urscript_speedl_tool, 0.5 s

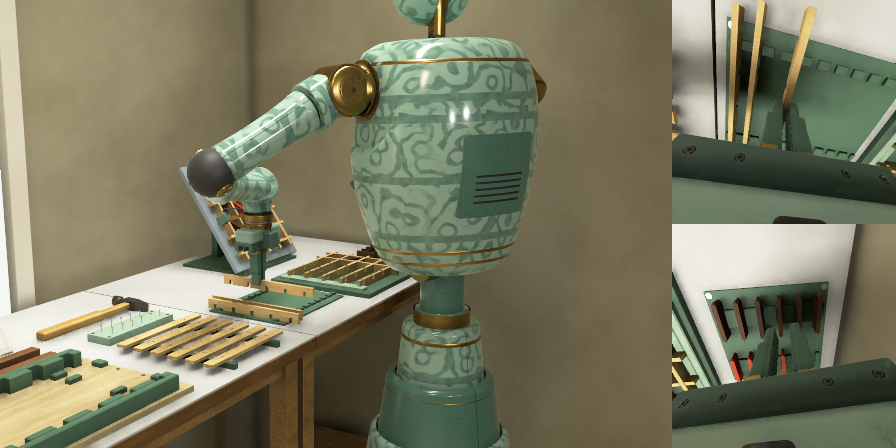R 130 505 2416, 2 100 7, 35 -7 93, 16. L -174 507 1900, 0 100 0, 50 0 87, 6. Base. Camera 569, 0 20 98, 100 0 0

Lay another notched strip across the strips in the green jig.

speedl(in_tool([-0.006, 0.086, 0.042, -0.03, -0.03, 0.28]), a=5) # right
rq_move(218) # right
speedl(in_tool([-0.013, 0.228, -0.013, 0.00, 0.00, 0.00]), a=5) # left
rq_move(255) # left
set_base([0.000, 0.000, 0.000])
